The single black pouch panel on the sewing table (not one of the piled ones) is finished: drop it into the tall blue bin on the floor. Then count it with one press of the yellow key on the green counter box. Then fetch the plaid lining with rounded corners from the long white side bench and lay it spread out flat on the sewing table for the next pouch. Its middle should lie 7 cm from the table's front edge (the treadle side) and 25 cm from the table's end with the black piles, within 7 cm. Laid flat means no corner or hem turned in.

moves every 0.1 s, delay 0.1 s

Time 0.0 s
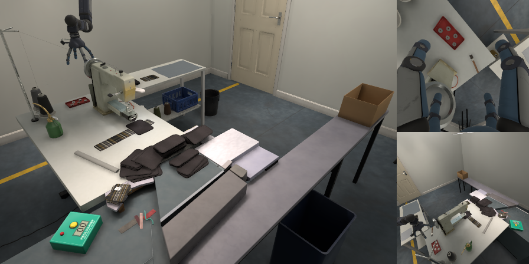C533 R299642697500600500573500568150t500414647i586500647m500586647r414500647e295599761

hold
R501502501499504500500
R502506503499510500500
R503510507498517499500
R504512509497524499500
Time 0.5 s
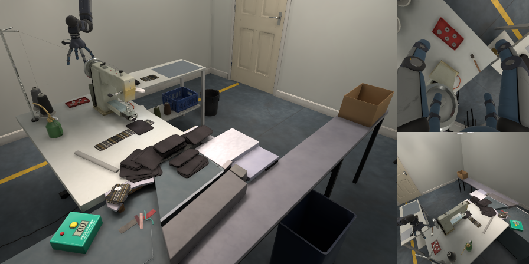C533 R300644698500600498582501557150t500414647i586500647m500586647r414500647e295601763

R505515511497528499500
R506515512496530498500
R506515513496531498500
R505514514497532497500
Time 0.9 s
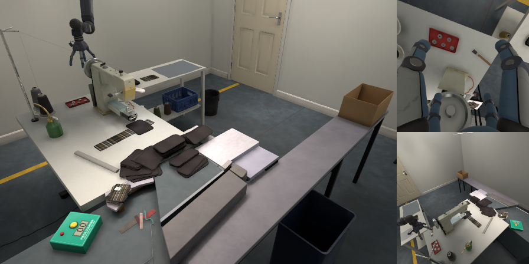C533 R303651704501600492599500511150t500414647i586500647m500586647r414500647e296605772

R505513513497532496500
R504513514496532496500
R505512514496532496500
R504511515497532495500
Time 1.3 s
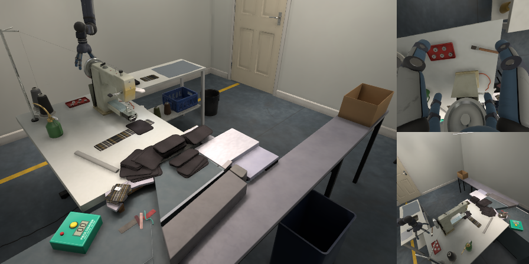C533 R305656710501599486593494464150t500414647i586500647m500586647r414500647e295609782

R504510515497531494500
R504509515497531494500
R504508515497531493500
R503508515497531493500
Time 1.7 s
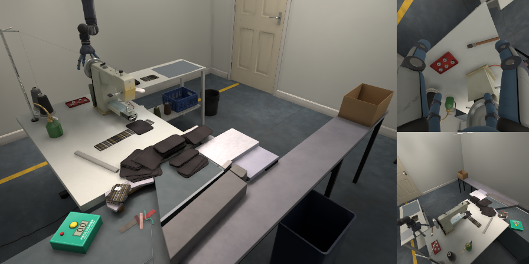C533 R306660715503598481570485430150t500414647i586500647m500586647r414500647e294611792

R503507517497531492500
R503506516497531492500
R503505516498531491500
R503504516498531491500
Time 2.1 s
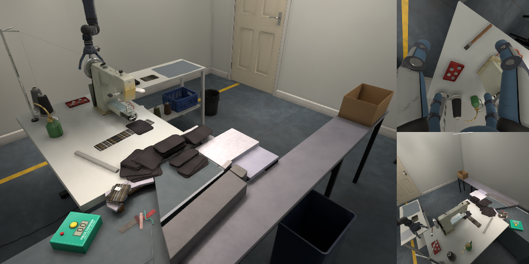C533 R307662722505597476529475408150t500414647i586500647m500586647r414500647e293612802

R503504517498531491500
R502503517498531490500
R502502516498531489500
R502501517498530489500
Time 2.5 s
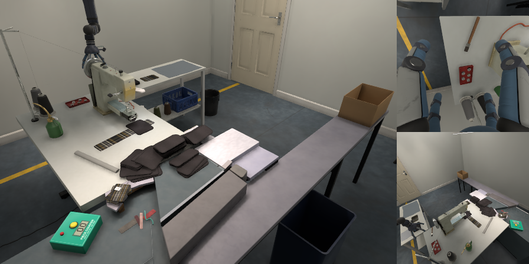C533 R308664730507595470475472407150t500414647i586500647m500586647r414500647e291612813

R502500517499530489500
R502499517499530489500
R501498516499529488500
R500498516499529488500e495495524
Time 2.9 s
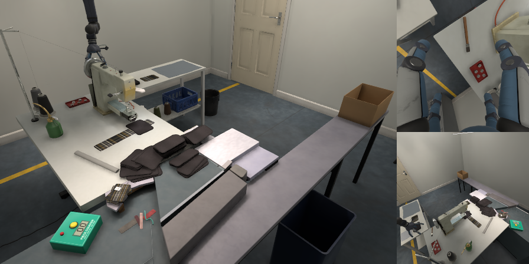C533 R309663736508594466438478425150t500414647i586500647m500586647r414500647e287611822

R501497516499529487500e499494526
R501496517499529486500e498493525
R502495515500528486500e495493522
R501496514500525487500e494494519
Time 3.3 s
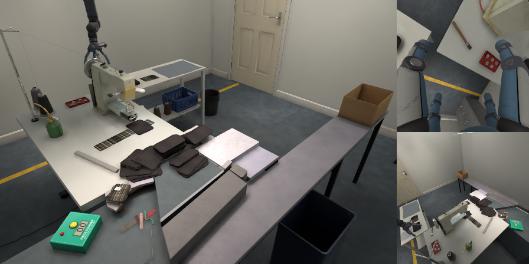C533 R309661743510591461409492459150t500414647i586500647m500586647r414500647e286608832

R501496511500519490500e494495515
R500497508500514493500e495496511
R501498504500509495500e497497506
hold
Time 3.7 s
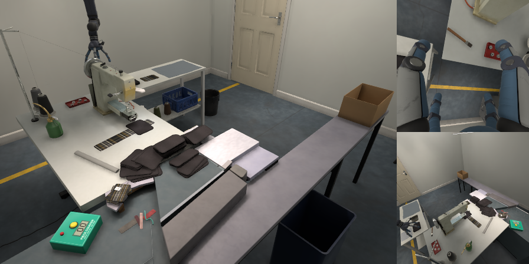C533 R309660746512590458402504481150t500414647i586500647m500586647r414500647e284606837

hold
hold
Ri503500499r497500499
Ri511500495r489500495
Ri520500489r480500489
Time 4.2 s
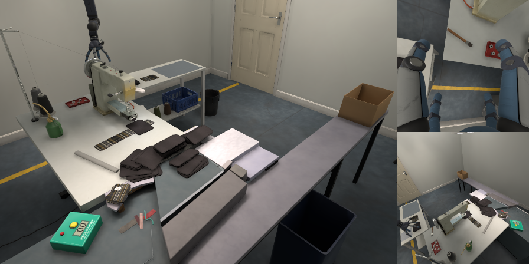C533 R309660746512590458402504481150t500414647i589500645m500586647r411500645e284606837

Ri519500489r481500489
Ri516500489r484500489
Ri511500491r489500491
Ri507500494r493500494
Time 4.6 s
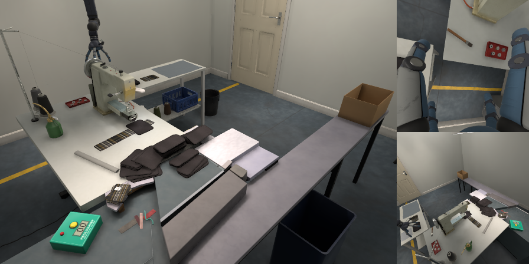C533 R309660746512590458402504481150t500414647i611500632m500586647r389500632e284606837

hold
hold
B501501500
B504502498
R500500500 B508505497
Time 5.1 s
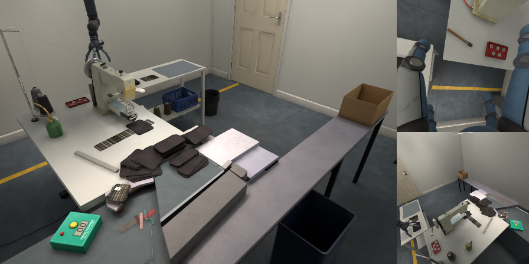C533 R310660746512590458402504481150t500414647i614500629m500586647r386500629e285606837

B512508495
B516510494
B520512492
B524515490
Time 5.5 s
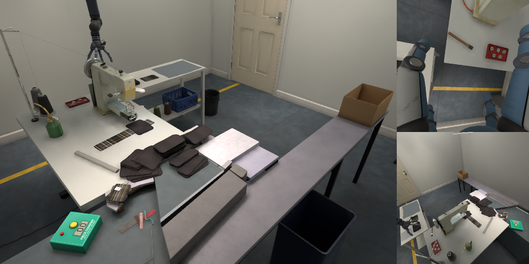C533 R315660744511590458402504482150t500414647i614500629m500586647r386500629e293606835

B528517489
B532519488
B535521486
B538524485
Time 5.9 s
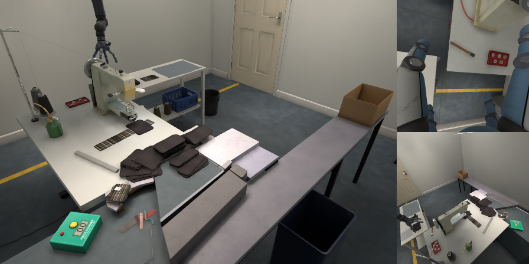C533 R329660738510590457401504486150t500414647i614500629m500586647r386500629e309606831

B541526484
B545527483
B548528481
B550530480
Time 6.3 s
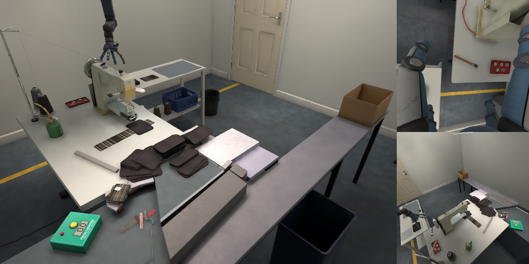C533 R347660730507590457400504491150t500414647i614500629m500586647r386500629e331606823

B553532479
B555533478
B557534477
B559535477
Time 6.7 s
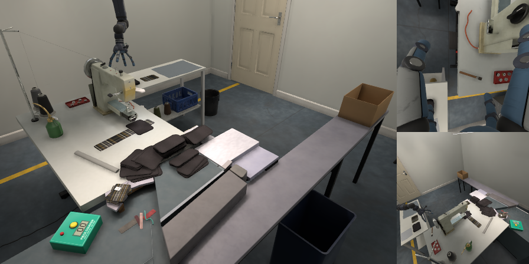C533 R368660719504590457400504498150t500414647i614500629m500586647r386500629e359606813

B561537477
B562538476
B563538475
B564538475
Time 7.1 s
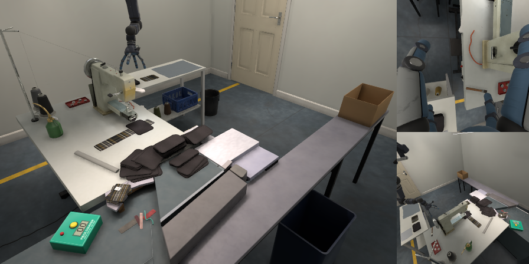C533 R391660705501590456400504505150t500414647i614500629m500586647r386500629e389606799

B565538475
B565538474
B565539474
B565539474
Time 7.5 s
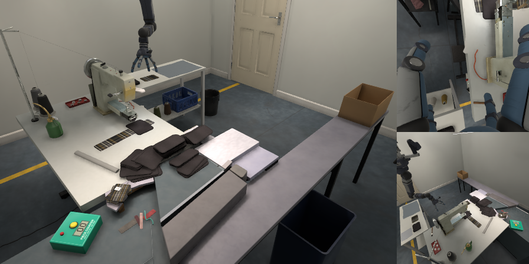C533 R411660690498590456401504512150t500414647i614500629m500586647r386500629e419606782

B565539475
B564538475
B563537475
B561537476
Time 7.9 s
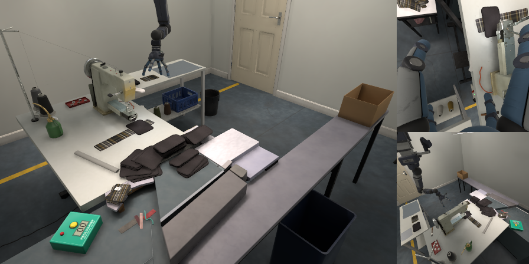C533 R433660672495590457402504519150t500414647i614500629m500586647r386500629e448606763

B560536477
B559535477
B557534478
B554533479
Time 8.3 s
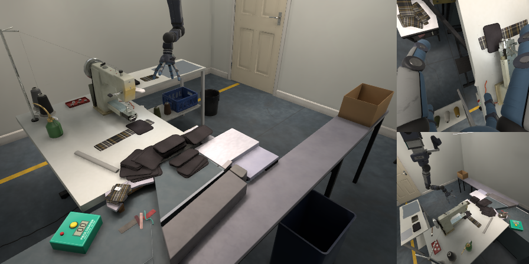C533 R452660653492590457404504526150t500414647i614500629m500586647r386500629e473606743

B552531479
B549530480
B547528482
B544526483
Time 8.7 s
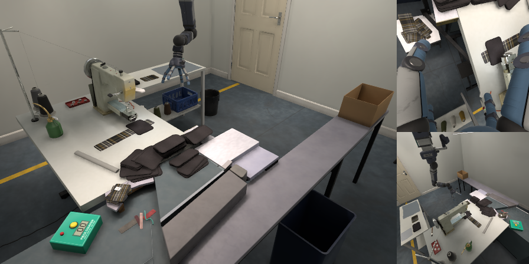C533 R469660634489590458406504533150t500414647i614500629m500586647r386500629e493606726

B541525484
B537523485
B533521487
B530518488
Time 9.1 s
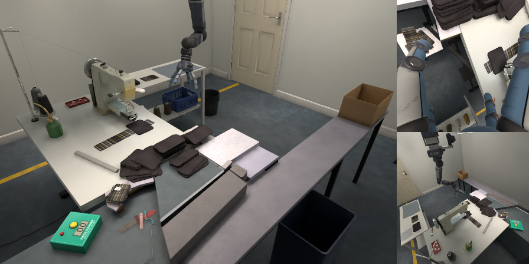C533 R479660623487590458407504537150t500414647i614500629m500586647r386500629e508606711

B527516489
B523514491
B519512493
B515509494
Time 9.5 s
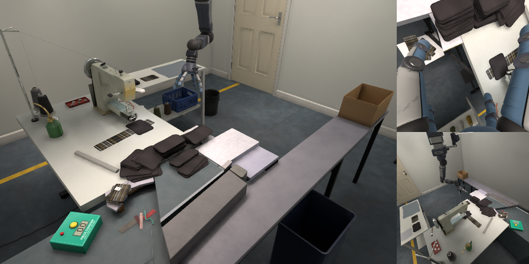C533 R485660613486590459408504539150t500414647i614500629m500586647r386500629e516606702

B511507495
B507504497
hold
B505500491
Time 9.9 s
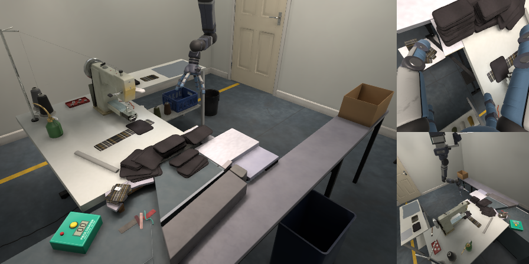C533 R487660610486590459409504540150t500414647i614500629m500586647r386500629e519606699

B512498475
B522496457
B529495444
B532495439
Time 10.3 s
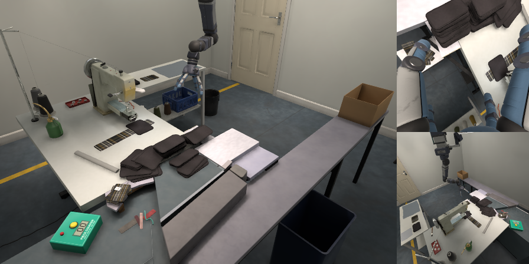C533 R482660606482590460413504548150t500414647i614500629m500586647r386500629e522606689

B530495442
B525495451
B516497467
B507499486
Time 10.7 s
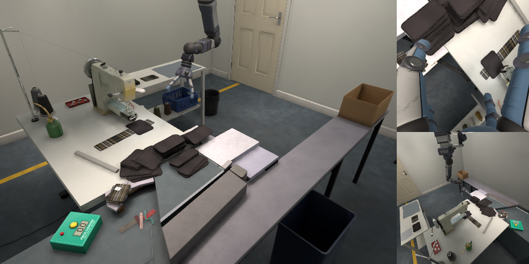C533 R471660598476590464422504562150t500414647i614500629m500586647r386500629e524606676

hold
hold
hold
hold
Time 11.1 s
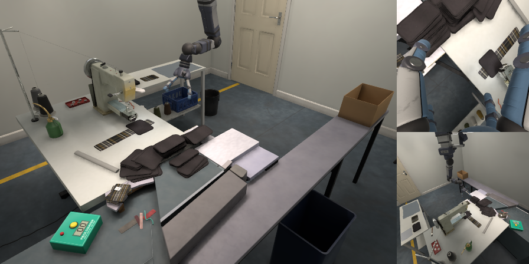C533 R471660598475590464422504563150t500414647i614500629m500586647r386500629e524606676

hold
R500502500
R500508500e500508500
R500516500e500517500
R500523500e500522500
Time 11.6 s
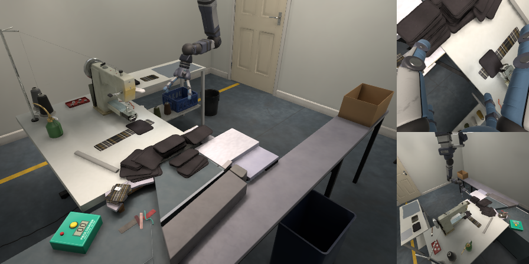C533 R471663598475590464422504563150t500414647i614500629m500586647r386500629e524610676

R500527500e500521500
R500524500e500520500
R500519500e500520500
R500519500e500520500
